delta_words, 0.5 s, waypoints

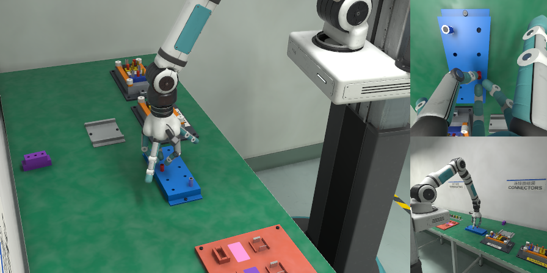R -90 820 1179, 0 100 0, -85 0 53, 15, tips 0 -16 146, 112 -36 130, 9 12 146, -9 13 147, -113 -37 129. Base. Camera 884, 2 53 85, 100 -3 0

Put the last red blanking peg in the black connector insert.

R down 10 tipaway 0 open 4t500498500i501499498m501502500r499502500l499500499 B500500500
